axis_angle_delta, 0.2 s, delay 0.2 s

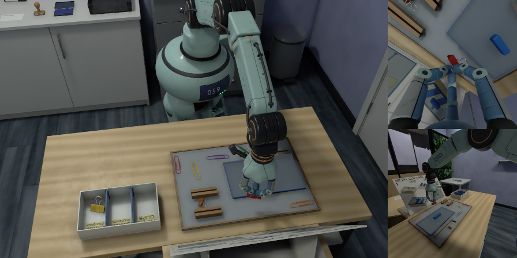R 615 -231 90, 2 -1 -100, 21 98 0, 0, tips 0 -8 145, 8 4 145, -6 3 145. Base. Camera 1047 -711 982, -59 37 -72, 54 84 -1

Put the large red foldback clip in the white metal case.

position: -3.1 -6.2 3.2; rotation: -0.03 -0.19 -0.98 16.8; gripper: 0.0; thumb: 0.0 0.4 -0.2; index: -0.8 -0.4 -0.5; middle: 0.6 -0.3 -0.4
base: 0.0 0.0 0.0
